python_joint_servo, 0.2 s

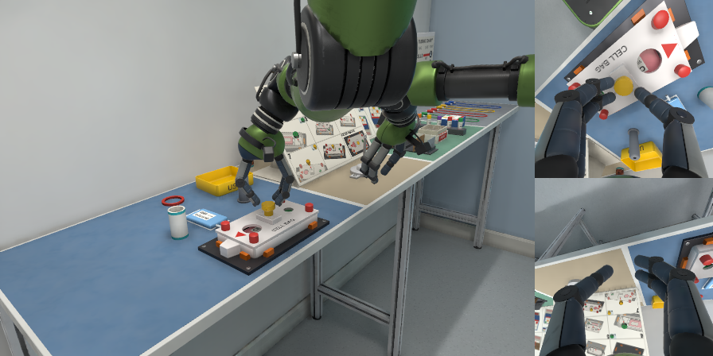R joints -3 -25 111 -46 -81 -62, 364 -300 947, 36 -9 -93, 20 98 -2, 29, tips 0 -24 145, 12 22 146, -12 23 147. L joints -42 18 68 -37 -86 -88, 490 -64 936, -3 -4 -100, 68 73 -5, 26, tips 0 24 145, 12 -21 147, -12 -18 146. Torso joints 826. Base. Camera -16 476 1248, 64 -69 -34, -74 -67 -5
right.servo_j([-0.057, -0.433, 1.943, -0.800, -1.421, -1.082])
right.gripper.move(0.029)
right.move_thumb(0.000, -0.024, 0.145)
right.move_index(0.012, 0.022, 0.146)
right.move_middle(-0.012, 0.023, 0.147)
left.servo_j([-0.728, 0.313, 1.192, -0.652, -1.501, -1.539])
left.gripper.move(0.026)
left.move_thumb(0.000, 0.024, 0.145)
left.move_index(0.012, -0.021, 0.147)
left.move_middle(-0.012, -0.018, 0.146)
torso.move(0.826)
base.move(0.000, 0.000, 0.000)

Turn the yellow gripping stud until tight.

right.servo_j([-0.059, -0.433, 1.943, -0.800, -1.421, -1.081])
right.move_thumb(0.000, -0.023, 0.145)
left.servo_j([-0.717, 0.221, 1.419, -0.683, -1.554, -1.554])
left.gripper.move(0.043)
left.move_thumb(0.000, 0.030, 0.145)
left.move_index(0.012, -0.030, 0.147)
left.move_middle(-0.012, -0.029, 0.146)
